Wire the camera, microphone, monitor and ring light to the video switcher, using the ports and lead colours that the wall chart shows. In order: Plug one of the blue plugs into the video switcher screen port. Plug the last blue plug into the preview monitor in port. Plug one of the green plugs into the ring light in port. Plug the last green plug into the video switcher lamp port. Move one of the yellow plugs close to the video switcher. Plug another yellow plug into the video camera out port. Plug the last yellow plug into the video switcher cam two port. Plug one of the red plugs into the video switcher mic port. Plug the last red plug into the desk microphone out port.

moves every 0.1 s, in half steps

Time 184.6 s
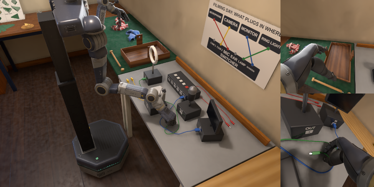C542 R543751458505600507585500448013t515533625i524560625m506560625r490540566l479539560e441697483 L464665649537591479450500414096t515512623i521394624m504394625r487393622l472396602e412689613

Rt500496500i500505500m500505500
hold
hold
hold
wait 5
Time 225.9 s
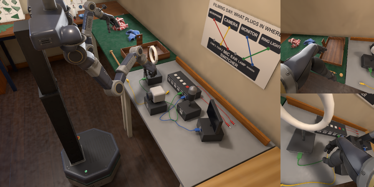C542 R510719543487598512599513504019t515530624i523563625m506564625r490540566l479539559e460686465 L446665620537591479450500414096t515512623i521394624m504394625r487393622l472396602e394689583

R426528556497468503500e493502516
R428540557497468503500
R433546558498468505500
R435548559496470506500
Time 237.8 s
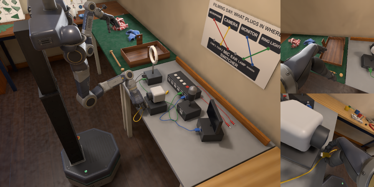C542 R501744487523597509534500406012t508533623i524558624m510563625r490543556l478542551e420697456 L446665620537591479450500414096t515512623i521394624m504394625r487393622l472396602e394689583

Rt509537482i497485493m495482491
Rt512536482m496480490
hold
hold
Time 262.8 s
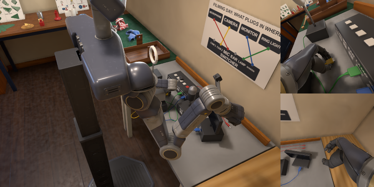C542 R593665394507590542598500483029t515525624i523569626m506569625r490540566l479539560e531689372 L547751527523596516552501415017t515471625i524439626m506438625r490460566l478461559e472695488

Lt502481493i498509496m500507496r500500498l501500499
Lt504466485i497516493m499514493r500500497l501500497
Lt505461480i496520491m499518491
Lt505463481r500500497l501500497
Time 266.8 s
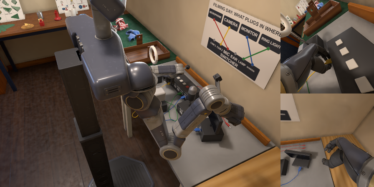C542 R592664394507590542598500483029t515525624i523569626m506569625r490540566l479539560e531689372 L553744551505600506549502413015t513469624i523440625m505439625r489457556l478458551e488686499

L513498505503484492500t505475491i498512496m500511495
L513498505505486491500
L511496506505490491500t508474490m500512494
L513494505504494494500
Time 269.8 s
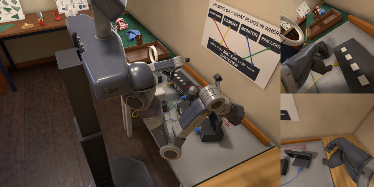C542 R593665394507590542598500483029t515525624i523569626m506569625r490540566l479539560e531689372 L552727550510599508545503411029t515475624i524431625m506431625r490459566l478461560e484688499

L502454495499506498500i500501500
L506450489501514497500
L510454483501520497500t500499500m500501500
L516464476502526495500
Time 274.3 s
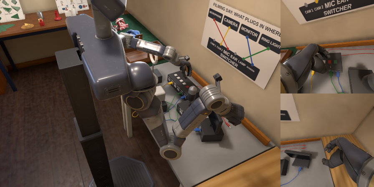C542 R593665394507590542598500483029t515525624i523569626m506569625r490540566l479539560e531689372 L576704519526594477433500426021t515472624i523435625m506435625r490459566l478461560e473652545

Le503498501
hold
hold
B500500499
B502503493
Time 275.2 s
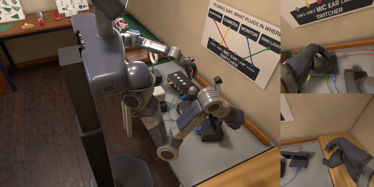C542 R591665388511590541597500474029t515525624i523569626m506569625r490540566l479539560e528689371 L585704513523594475427500432021t515472624i523435625m506435625r490459566l478461560e486652549

B521523438
B523526432
B524527428
B525527426
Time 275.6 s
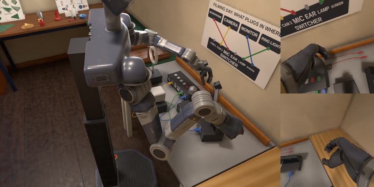C542 R586665376519590538589500455029t515525624i523569626m506569625r490540566l479539560e521689372 L606704500518594471414500449021t515472624i523435625m506435625r490459566l478461560e516652555

B525527426
B524526430
B522524436
B519521443
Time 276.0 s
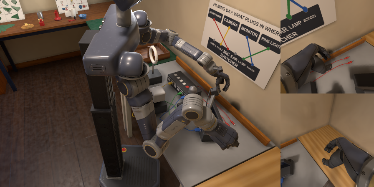C542 R579665364527590533577500437029t515525624i523569626m506569625r490540566l479539560e514689374 L625705481511594468405500468021t515472624i523435625m506435625r490459566l478461560e548652554

B515517452
B512513464
B508509476
B503504489
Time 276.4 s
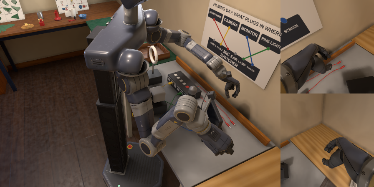C542 R574665358531590530570500428029t515525624i523569626m506569625r490540566l479539560e511689376 L633704469507594467402500479021t515472624i523435625m506435625r490459566l478461560e565652550

hold
hold
hold
hold
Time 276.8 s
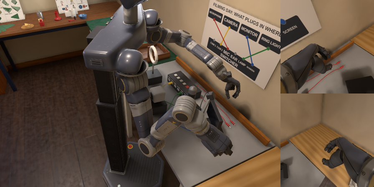C542 R573664358531590530569500428029t515525624i523569626m506569625r490540566l479539560e510689376 L633704468507594467402500480021t515472624i523435625m506435625r490459566l478461560e566652550

hold
hold
hold
hold
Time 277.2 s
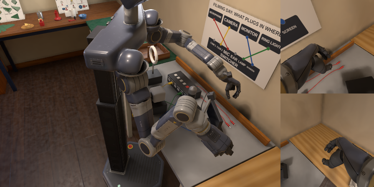C542 R573665358531590530569500428029t515525624i523569626m506569625r490540566l479539560e510689376 L633704468507594467402500480021t515472624i523435625m506435625r490459566l478461560e566652550

hold
Lt500503500i500496501m500502499
Lt499513502i498483503m499513489
Lt500526502i496473502m499521472
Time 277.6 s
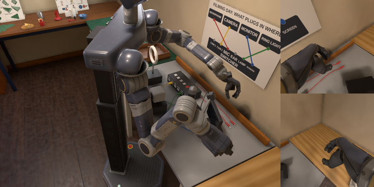C542 R573665358531590530569500428029t515525624i523569626m506569625r490540566l479539560e510689376 L633704468507594467402500480026t515475625i523429627m506439622r490459566l478461560e566652550

Lt500531499i493470498m500518459
Lt501528496i495476495m501508467
Li495486496m501502482
Li498493498m500501494
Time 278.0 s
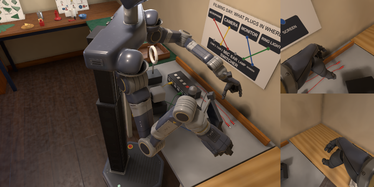C542 R573665358531590530569500428029t515525624i523569626m506569625r490540566l479539560e510689376 L633704468507594467402500480068t515509623i516396624m506457580r490459566l478461560e566652550

Lm500500495
Lm500499496
hold
hold
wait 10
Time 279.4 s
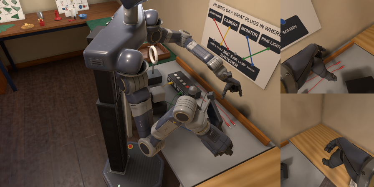C542 R573665358531590530569500428029t515525624i523569626m506569625r490540566l479539560e510689376 L633704468507594467402500480072t515512623i515394624m506457574r490459566l478461560e566652550

L499510498500504500500t500487502i500506502
L501524493500508500500t500483500i500512502
L505544487502516499500t500483496i500512501
L508562482504522500500t500487489i500511497e508510482
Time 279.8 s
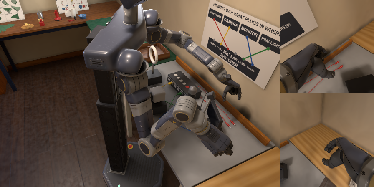C542 R573665358531590530569500428029t515525624i523569626m506569625r490540566l479539560e510689376 L634710466505594467401500487050t516496623i515406626m506457574r490459566l478461560e566654548

L508580477504528500500t500488484i499510490e513512473
L511590474504530500500t501490487i501513482e514514466
L510592477502528499500t501487493i501511486e516518459
L506586478502522499500i502510492e515518457
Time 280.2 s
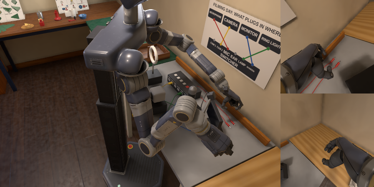C542 R573665358531590530569500428029t515525624i523569626m506569625r490540566l479539560e510689376 L636729461497595470400500508027t517481607i516422609m506457574r490459566l478461560e569657541

L503578481502516499500t501490499i501510498e510520457
L502570484501510497500t501495500i501508500e506524457
L500558489t499502499i500502499m500500499r500500499l501500499
L497546493500500500500t499506500i500502500m500499500r500501500l501500500
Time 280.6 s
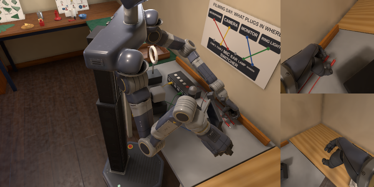C542 R573665358531590530569500428029t515525624i523569626m506569625r490540566l479539560e510689376 L637745457495596471401500517014t517473607i517431608m506457574r490459566l478461559e570662533

L498532494t500501500i500504500m500499500
L498518496t501497500m500500501
L497508499
Lt500498499i500502499m500501500
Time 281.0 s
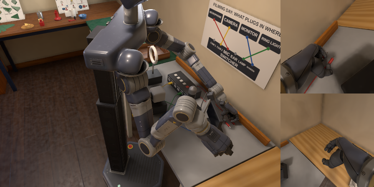C542 R573665358531590530569500428029t515525624i523569626m506569625r490540566l479539560e510689376 L637751457495596471401500516013t517474606i517435608m506456575r490460566l479461560e569664529

Lt500493498i501507497m500500497r500499498l500500498
Lt499500500i500501500m500500499r500499500l500499500
L498500501t501496499i501505499m500500499r500500498l500500499
L498508494499498498500t500501501i499496502m500500502r500500501l500500501
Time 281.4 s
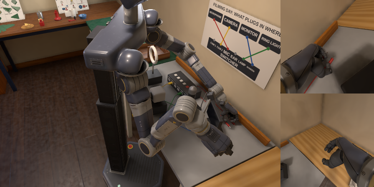C542 R573665358531590530569500428029t515525624i523569626m506569625r490540566l479539560e510689376 L637751457495596471401500516008t517471606i518438607m506457573r490459565l479461559e569664529

L495518489
L494524491500498500500
L497522497i500499500
L498514501
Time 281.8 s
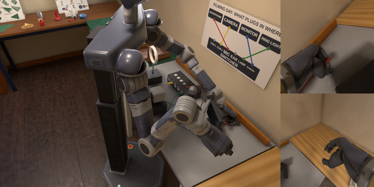C542 R573665357531590530569500428029t515525624i523569626m506569625r490540566l479539560e510689376 L637755455496596471401500515010t517471606i517435608m506457574r490460566l479461559e568667526

hold
hold
hold
Lt500495500i500505500
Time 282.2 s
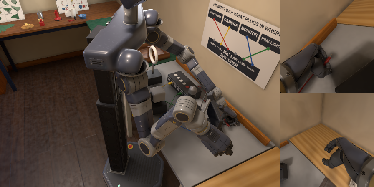C542 R573665358531590530569500428029t515525624i523569626m506569625r490540566l479539560e510689376 L637756455496596471401500515009t517471606i518435608m506457574r490460566l478461559e568668525

hold
Li500505500
Li500505500
Lt500502499i500502499
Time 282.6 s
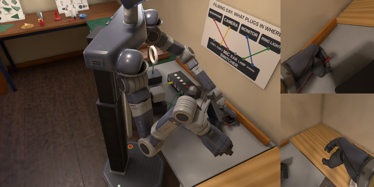C542 R573665358531590530569500428029t515525624i523569626m506569625r490540566l479539560e510689376 L637756455496596471401500515003t517467606i518440608m506457574r490460566l479461559e568668525

Lt501499498i501504497m500500498r500500498l500500498
Lt501495497i501505496m500500497r500500497l501500497
Li501505497m500500497
Lt500494498i501506498m500500497r500500497l501499497
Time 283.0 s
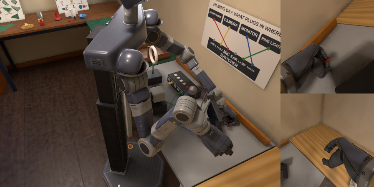C542 R573665358531590530569500428029t515525624i523569626m506569625r490540566l479539560e510689376 L637756455496596471401500515001t518465605i519443606m506457571r490460563l479461557e568668525

Lm500500497r500500497
Lt501494498m500500497l500500498
Lt501493498i501507498m500500497r500500497l500500498
Lm500500497l500500498
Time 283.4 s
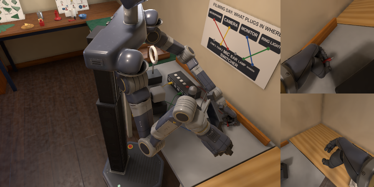C542 R573665358531590530569500428029t515525624i523569626m506569625r490540566l479539560e510689376 L637756455496596471401500515000t518465606i519444607m506457567r490460560l479460554e568668525

L498496501i501507497m500500497r500499497l500499498
L498492501
L498484501t500493496m500499497r500499498l500499498
L496478502
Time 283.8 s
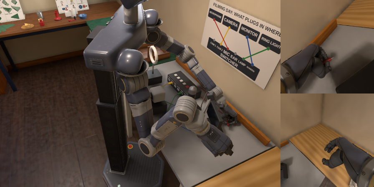C542 R573665358531590530569500428029t515525624i523569626m506569625r490540566l479539560e510689376 L637754455496596471401500515000t518465606i519444608m507456564r490459557l478459552e568667526

L496478502
Lm500499499r500499499
hold
hold
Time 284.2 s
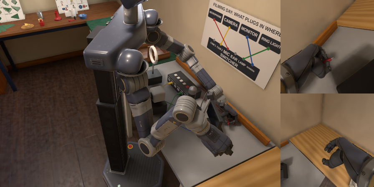C542 R573665358531590530569500428029t515525624i523569626m506569625r490540566l479539560e510689376 L637752455496596471401500515001t517465606i519444608m506455563r490458556l478459551e568666528

L498488501t501491496i502508495r499499500
L498478501t502486493i503513492m500500501
L498478501t502486492i503514491
L498482501t502486493i503513492
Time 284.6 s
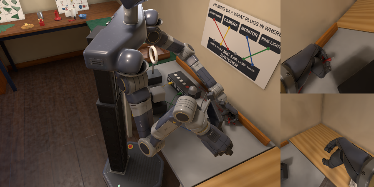C542 R573665358531590530569500428029t515525624i523569626m506569625r490540566l479539560e510689376 L637748455496596471401500515000t518465606i519444608m506455563r490457556l478459551e569665529

Lt501491496i502509495m500500499r500499499l500499500
Lt501493497i502507496
hold
hold
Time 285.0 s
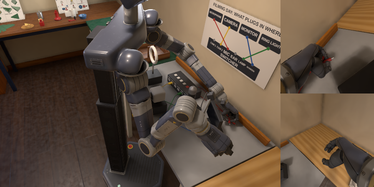C542 R573665358531590530569500428029t515525624i523569626m506569625r490540566l479539560e510689376 L637748455496596471401500515000t518465606i520444608m507455562r490457556l478458551e569665530

hold
L498486505
L496474512500498500500
L495456519499494498500e497486529
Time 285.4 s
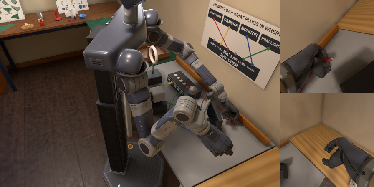C542 R573665357531590530569500428029t515525624i523569626m506569625r490540566l479539560e510689376 L637744456496596471401500514000t518464606i520444608m507455562r490457556l478458551e568664532

L495440524499490498500
L493428531499482498500
L489422532501476497500t501492496i500509495e484492539
L488422533501470497500t502490495i501510494e486494529
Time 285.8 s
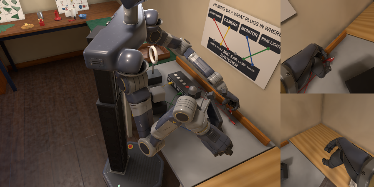C542 R573665358531590530569500428029t515525624i523569626m506569625r490540566l479539560e510689376 L636728463503596471400503498000t518465606i518444608m507455562r490457556l478458551e565662541

L489424531501466497500t502488494i502512493e489498520
L489432526501466497500t502487493i503513492e494498511
L489444522501472497500t502485492i502514491e500496506
L492460516501480497500t502485491i503515490e503496501
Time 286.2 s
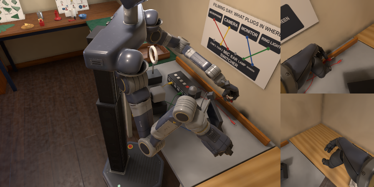C542 R573665358531590530569500428029t515525624i523569626m506569625r490540566l479539560e510689376 L634714469512595473403505476000t518464606i519444608m507455562r490457556l478458551e563662545

L494474511500488500500
L497486503500494500500t501486492i502513491
L498496501t501491495i501509494
Lt500493497i500507496
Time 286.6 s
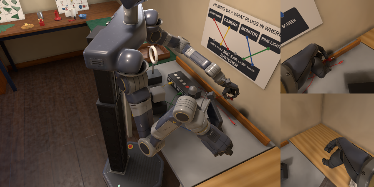C542 R573665358531590530569500428029t515525624i523569626m506569625r490540566l479539560e510689376 L634712469513595473404505471000t518465606i519444608m507455562r490457556l478458551e563661545

Lt501493497
hold
B499498504
B496494514
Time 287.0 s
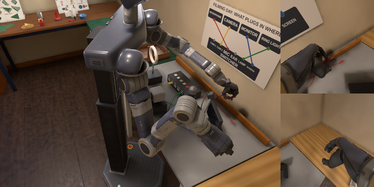C542 R574665358530590530570500429029t515525624i523569626m506569625r490540566l479539560e510689376 L633712470513596474405505471000t518465606i518444608m507455562r490457556l478458551e563661545

B492488528
B488482541
B485477552
B483473561
